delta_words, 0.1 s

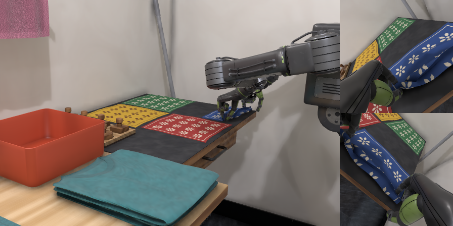R 389 424 1619, 3 100 -3, -91 4 40, 25, tips 15 20 124, 15 76 125, 6 43 74, -10 41 66, -21 39 59. L 243 425 1465, -11 99 7, 79 13 -60, 0, tips 15 -39 123, 17 -54 124, 6 -45 63, -10 -43 56, -22 -42 51. Base. Camera 1201, 1 27 96, 100 -2 0

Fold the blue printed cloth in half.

R down 1 tipaway 0 close 9t501508499i501492499m500500498r500500498l500500499 L right 0t501502499i500497500m500500502r500501502l501501501 B500500500
